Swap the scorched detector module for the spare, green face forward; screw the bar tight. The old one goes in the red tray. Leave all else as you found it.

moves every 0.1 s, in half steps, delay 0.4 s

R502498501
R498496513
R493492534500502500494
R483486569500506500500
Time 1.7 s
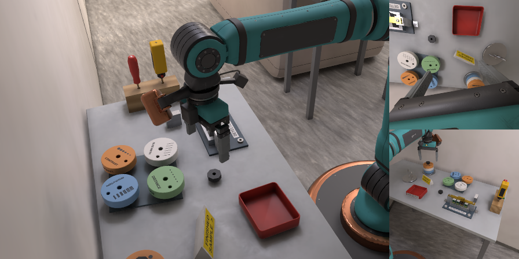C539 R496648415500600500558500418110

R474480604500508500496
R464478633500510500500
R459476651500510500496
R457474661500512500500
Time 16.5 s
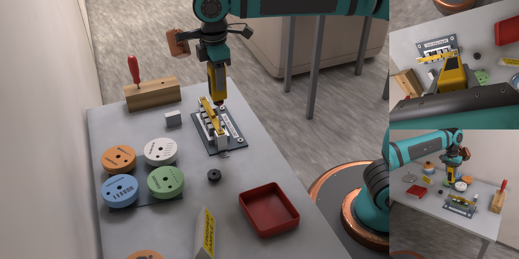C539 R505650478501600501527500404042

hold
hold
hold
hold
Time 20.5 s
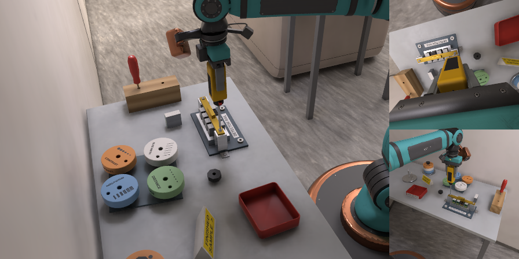C539 R504650478501600501527500404042

hold
hold
hold
hold
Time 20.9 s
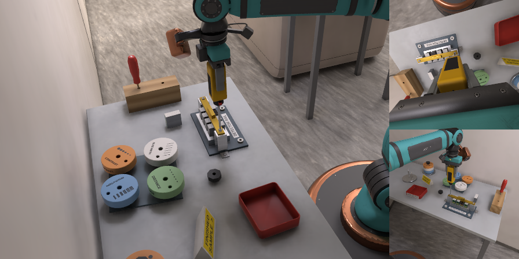C539 R504650478501600501527500404042

hold
hold
hold
hold
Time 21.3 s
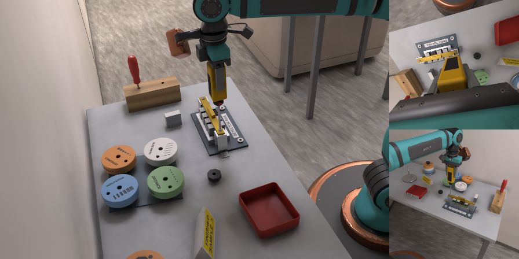C539 R504650478501600501527500404042

hold
hold
hold
hold
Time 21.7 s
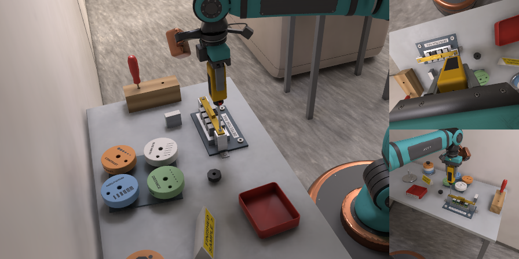C539 R504650478501600501527500404042

hold
hold
hold
hold
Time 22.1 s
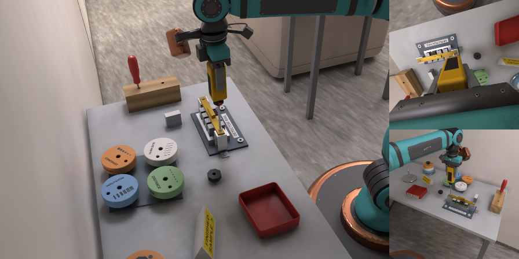C539 R504650478501600501527501404042

R502510501
hold
hold
hold
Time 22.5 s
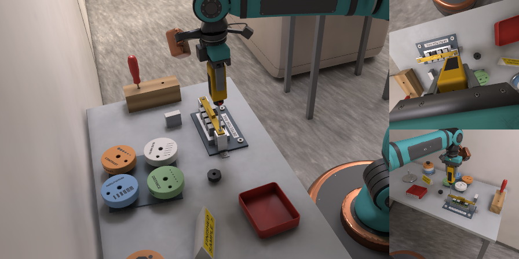C539 R504650478501600501527501404042

hold
hold
hold
hold
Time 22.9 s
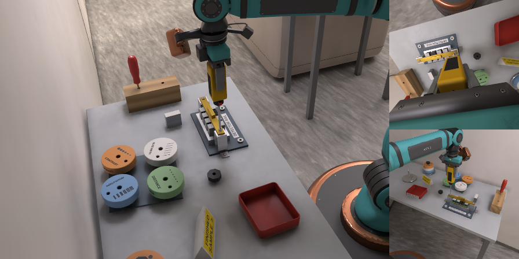C539 R504650478501600501527500404042

hold
hold
hold
hold
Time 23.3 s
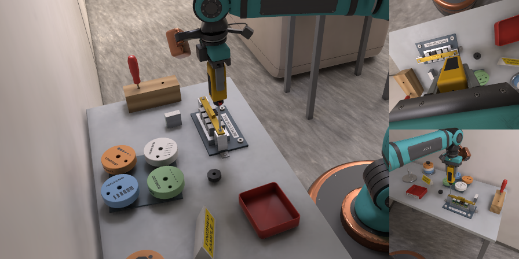C539 R504650478501600501527500404042

hold
hold
hold
hold
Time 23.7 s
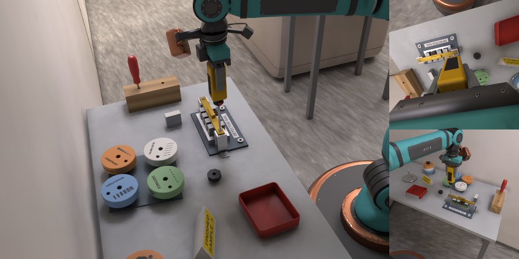C539 R504650478501600501527500404042

hold
hold
hold
hold
